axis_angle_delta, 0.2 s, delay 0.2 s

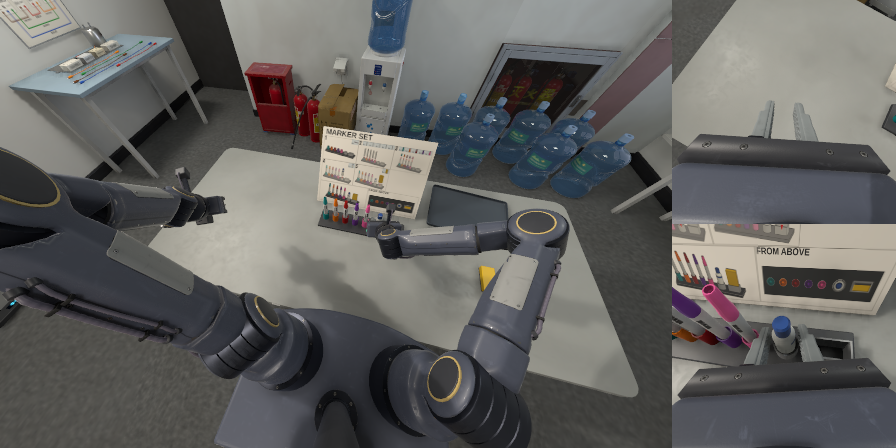R 554 -22 58, 77 17 -61, 21 -98 -1, 36. L 371 487 205, 55 27 -79, 44 -90 0, 25. Base. Head 14 56. Camera 41 18 761, 54 14 -83, 24 -97 0

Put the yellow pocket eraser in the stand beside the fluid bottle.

right position: -1.7 -0.5 1.8; rotation: -0.26 0.96 -0.01 0.6
left position: 0.0 0.0 0.0
base: 0.0 0.0 0.0
head: -0.1 0.0
